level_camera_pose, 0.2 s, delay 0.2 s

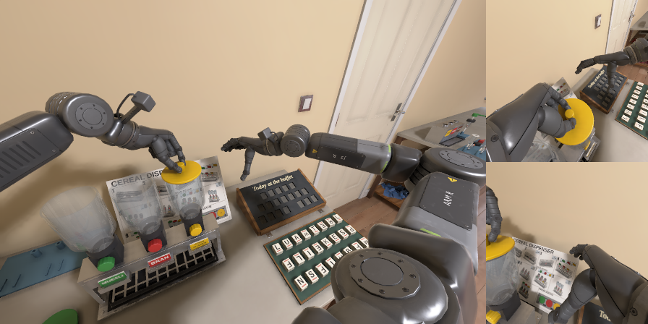R -33 331 504, -60 80 -6, -48 -30 83, 96, tips 15 -22 117, 21 116 118, 4 116 119, -13 117 116, -28 112 97. L -166 266 393, 42 91 -1, -6 2 -100, 7, tips 17 -31 124, 16 -61 125, 7 -45 62, -10 -43 56, -22 -41 51. Base. Head -41 32. Camera 677, 0 54 84, 100 -1 0
R492583376440580494452470583096t500500500i500500500m500500500r500500500l500500500 L458566348542591499494502400007t500500500i500500500m500500500r500500500l500500500 B500500500 E500500

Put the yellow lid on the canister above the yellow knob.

Ri500501499m500501500l500501499 L458570348541591498494501400000t500490497i500509497r500501500 E501500
